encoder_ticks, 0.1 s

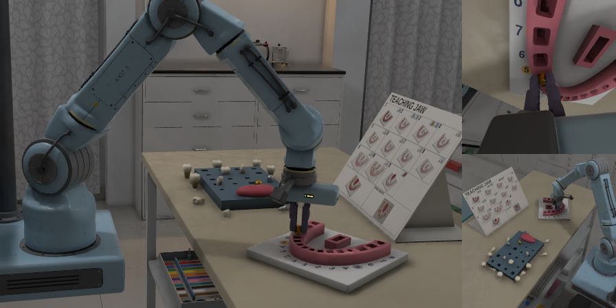R joints 33 34 13 106 -23 48 -85, 513 -196 60, 1 1 -100, 85 -52 0, 11. Torso joints 522. Base. Camera 41 -1372 494, 26 94 -23, 96 -26 3
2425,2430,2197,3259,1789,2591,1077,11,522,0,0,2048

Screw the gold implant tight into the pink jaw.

2365,2425,2117,3258,1857,2582,1325,8,522,0,0,2048
